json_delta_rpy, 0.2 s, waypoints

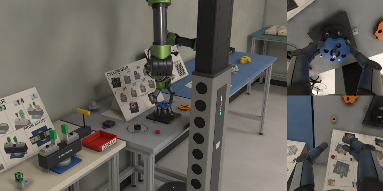R 293 -219 211, 0 0 -100, -27 96 0, 36, tips 0 -27 146, 12 26 146, -12 26 146. L 168 5 91, 0 0 -100, -52 -85 0, 69, tips 0 47 145, 12 -33 146, -12 -45 147. Base. Camera -832 1705 856, 52 -78 -35, -83 -56 0

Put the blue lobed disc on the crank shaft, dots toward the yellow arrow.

{"right": {"position": {"x": -0.2, "y": 0.1, "z": 0.0}, "thumb": {"thumb_x": 0.0, "thumb_y": -0.3, "thumb_z": -0.7}, "index": {"index_x": 0.0, "index_y": 0.2, "index_z": 0.1}, "middle": {"middle_x": 0.0, "middle_y": 0.2, "middle_z": 0.1}}, "left": {"position": {"x": 0.6, "y": -0.2, "z": -5.9}, "rotation": {"roll": -0.2, "pitch": -0.1, "yaw": 0.1}, "grip": 0.44, "thumb": {"thumb_x": 0.0, "thumb_y": -11.3, "thumb_z": -0.6}, "index": {"index_x": 0.0, "index_y": 9.5, "index_z": -1.7}, "middle": {"middle_x": 0.0, "middle_y": 10.5, "middle_z": -0.3}}, "base": {"forward": -0.2, "left": -0.1, "turn_left": 0.0}}
